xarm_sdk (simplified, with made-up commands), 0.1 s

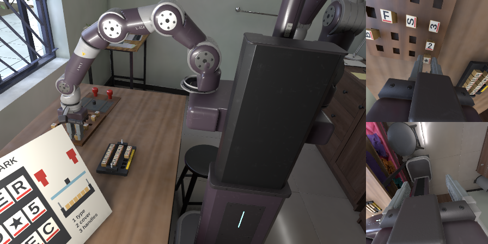R 306 -167 279, 0 0 -100, 0 -100 0, 94. L 33 642 37, 0 0 -100, -8 -100 0, 24. Base. Camera -739 223 661, 84 1 -54, 8 -99 10
right.set_servo_cartesian([306.1, -167.1, 279.2, 180.0, 0.0, 0.0])
right.set_gripper_position(850)
left.set_servo_cartesian([32.8, 642.2, 37.2, -179.8, -0.1, -4.6])
left.set_gripper_position(213)
base.move(0.0, 0.0, 0.0)

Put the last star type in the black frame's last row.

right.set_servo_cartesian([306.1, -167.0, 279.2, 179.9, 0.0, 0.0])
left.set_servo_cartesian([33.0, 642.4, 37.0, -179.8, -0.1, -4.6])
left.set_gripper_position(129)
base.move(0.1, 0.2, 0.0)
